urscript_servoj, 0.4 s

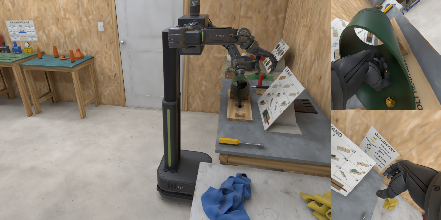R joints 68 101 -67 119 74 -43 28, 461 -437 1251, 21 0 -98, 98 1 21, 45, tips 12 11 105, 18 67 105, 3 68 105, -11 68 102, -23 70 92. L joints 54 45 -98 108 53 -32 0, 380 69 940, 0 1 -100, -31 95 1, 3, tips 13 -28 90, 19 -48 92, 6 -37 58, -8 -34 53, -18 -33 47. Torso joints 924. Base. Camera 270 -1672 1595, -23 87 -43, 97 24 -3
servoj([1.1878, 1.7690, -1.1712, 2.0850, 1.2848, -0.7573, 0.4836]) # right
rq_move(114) # right
set_thumb([0.012, 0.011, 0.105]) # right
set_index([0.018, 0.067, 0.105]) # right
set_middle([0.003, 0.068, 0.105]) # right
set_ring([-0.011, 0.068, 0.102]) # right
set_little([-0.023, 0.070, 0.092]) # right
servoj([0.9379, 0.7939, -1.7053, 1.8892, 0.9316, -0.5516, -0.0077]) # left
rq_move(247) # left
set_thumb([0.013, -0.028, 0.090]) # left
set_index([0.019, -0.048, 0.092]) # left
set_middle([0.006, -0.037, 0.058]) # left
set_ring([-0.008, -0.034, 0.053]) # left
set_little([-0.018, -0.033, 0.047]) # left
set_torso([0.924])
set_base([0.000, 0.000, 0.0000])

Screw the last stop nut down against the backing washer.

servoj([1.1876, 1.7660, -1.1708, 2.0819, 1.2850, -0.7584, 0.4826]) # right
servoj([0.9388, 0.7904, -1.7068, 1.8821, 0.9361, -0.5487, -0.0125]) # left
rq_move(248) # left
set_thumb([0.006, -0.027, 0.090]) # left
set_index([0.024, -0.049, 0.091]) # left
set_ring([-0.008, -0.034, 0.052]) # left
set_little([-0.018, -0.034, 0.047]) # left
